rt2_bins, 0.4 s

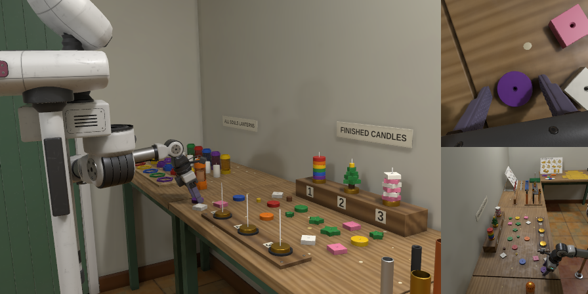R 586 398 17, 37 0 -93, 1 -100 0, 68. Base. Camera 161 -1128 483, 32 93 -17, 94 -33 -3

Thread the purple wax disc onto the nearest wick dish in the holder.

0 128 128 128 128 128 128 161 128 128 128
